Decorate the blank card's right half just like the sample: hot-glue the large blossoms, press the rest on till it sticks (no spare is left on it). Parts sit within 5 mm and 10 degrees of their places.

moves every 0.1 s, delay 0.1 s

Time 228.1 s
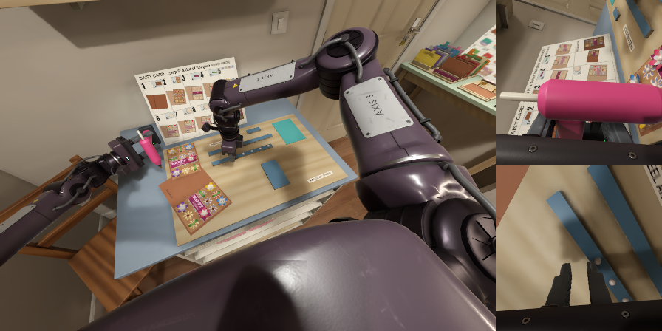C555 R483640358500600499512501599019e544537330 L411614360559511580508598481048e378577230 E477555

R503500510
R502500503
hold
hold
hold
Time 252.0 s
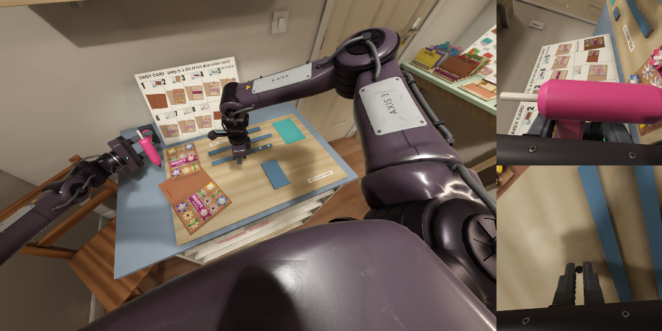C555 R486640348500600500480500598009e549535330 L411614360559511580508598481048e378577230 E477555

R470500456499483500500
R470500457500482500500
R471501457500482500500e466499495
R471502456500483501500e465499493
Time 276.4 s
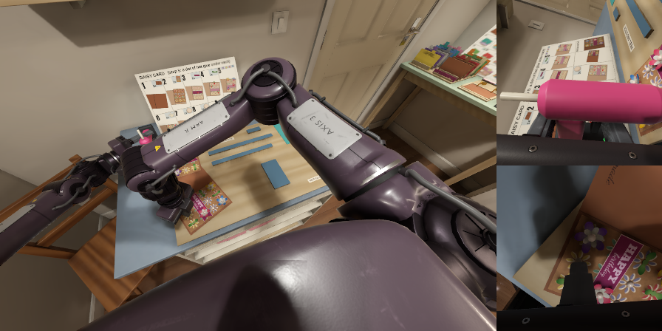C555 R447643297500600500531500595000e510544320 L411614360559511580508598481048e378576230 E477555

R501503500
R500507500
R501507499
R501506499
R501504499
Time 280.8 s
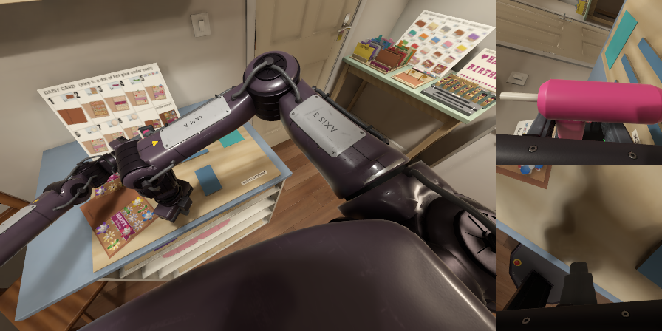C555 R446639297500600500531500595000e511541320 L411614360558511581508598481048e378577230 E477555

L501499499
Le500496505
Le498489508
Le498487510
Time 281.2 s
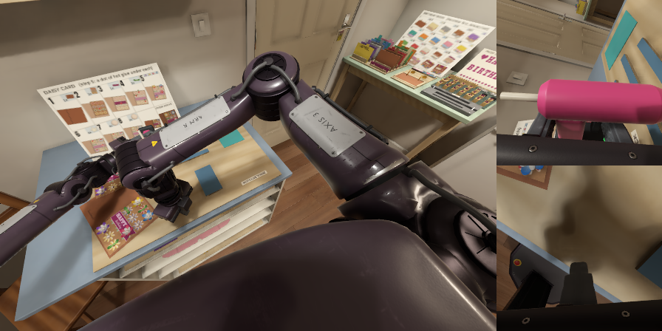C555 R446639297500600500531500595000e511541320 L412615360558511580508598481048e378576231 E477555

Le499488511
Le499486510
Le500488512
Le501488513
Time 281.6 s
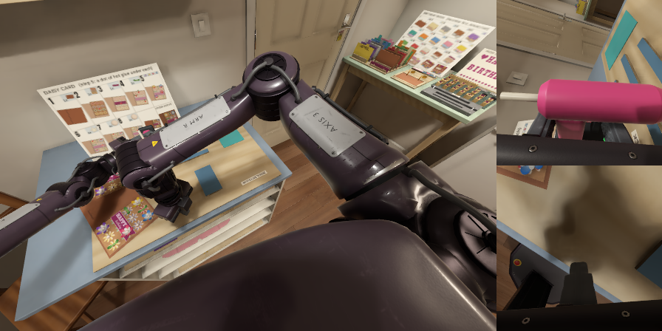C555 R446639297500600500531500595000e511542320 L412615360558511581508598481048e377568235 E477555

Le502488514
Le502489512
Le503490513
Le504489515
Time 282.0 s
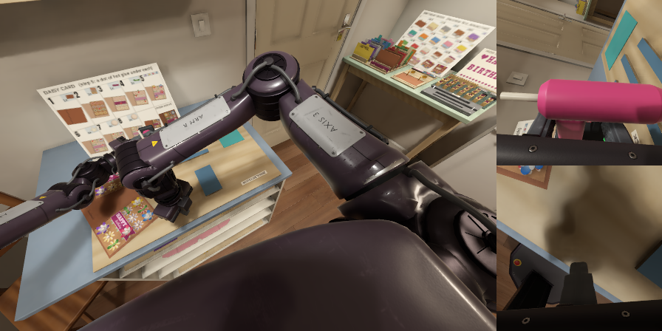C555 R446639297500600500531500595000e511541320 L412614360558511581508598481048e377562239 E477555

R506499502 L504498503500499499500e505492515
R518497509 L512498511498495495500e506500514
R530496517 L520498519497491490500e508509514
R540495523 L525499524497488488500e510513515
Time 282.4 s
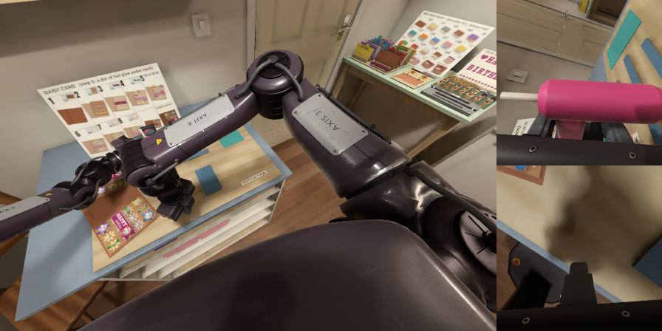C555 R452638300500600500531500595000e518540324 L415614364554509583515597479048e380561245 E477555

R545495526 L526499525497487488500
R547496526 L526499525496487488500
R546496526 L525499525496487487500
R545496526e545492505 L525499524496487487500
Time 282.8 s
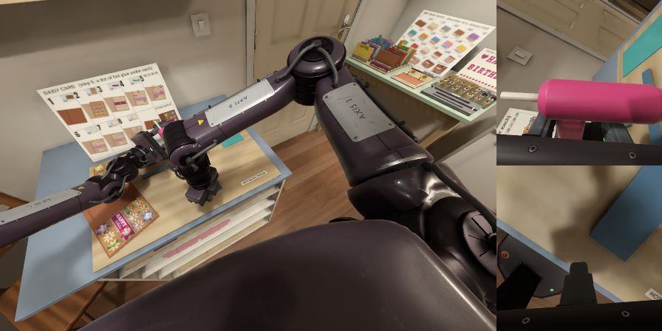C555 R470637311500600500531500595000e538538330 L425615375539505592537591479048e384567252 E477555

R546496526 L524499524496487487500
R546496526500501500500 L524499525496487488500e523514524
R546497526 L525500524496487488500e526513525
R546497527 L526500523496487487500
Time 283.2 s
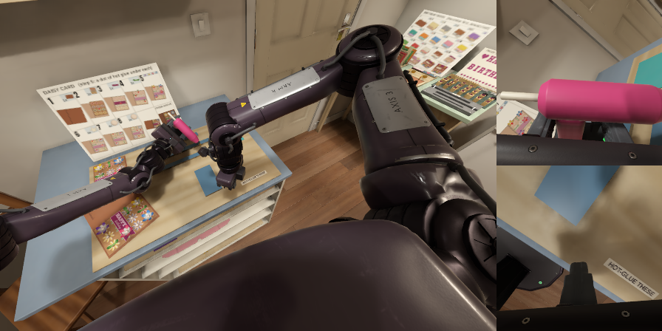C555 R487635322500600500532500595000e555535330 L434615385524505597555582482048e390571259 E477555

R545497527 L527501521496487487500
R545498526 L528500517496487488500
R545498525e535501487 L530500510496487488500
R545498525e533500485 L532501502496487487500
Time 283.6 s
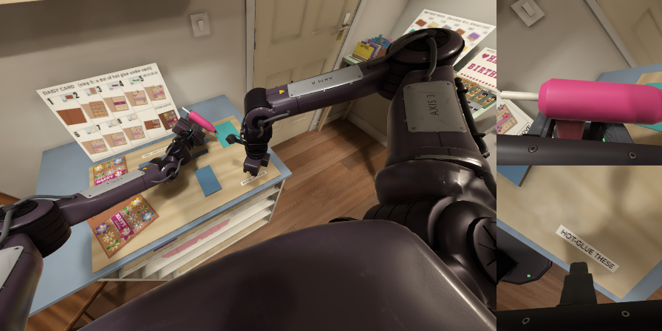C555 R507634334499600500532500595000e575535325 L445615395506508600572568490048e402578267 E477555

R545498526e529502485 L532501494496487487500
R545498526e527505485 L530501486496488487500
R544498526e523504486 L528500480497488487500
R543499525e519504487 L524501475497487488500
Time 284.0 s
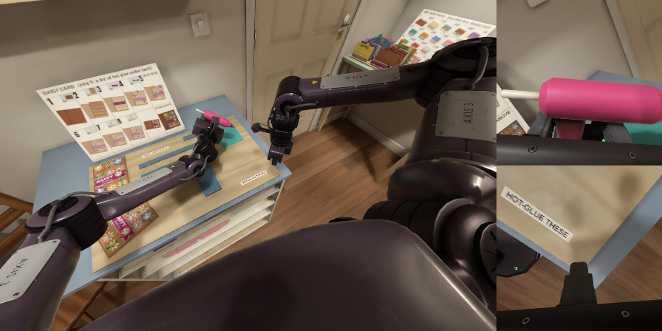C555 R530634348499600500532500595000e592537316 L460616392487516598586550504048e415586271 E477555

R544499526e515504489 L523501472496487488500
R544500526 L522502471496488487500
R540500523 L522501471497488487500
R530500517500501499500 L522502470497487487500
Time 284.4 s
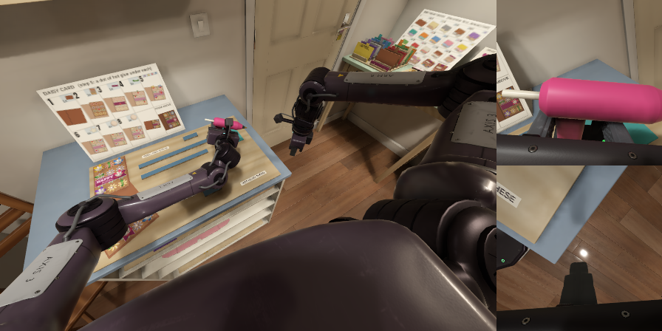C555 R549634360499600500532501595000e599539311 L471618380472525593593533518048e423589273 E477555

R519499510 L522501470497487488500e524498509
R508499504 L522501471496487488500e524495510
L522500471496487487500
L522501470497487487500
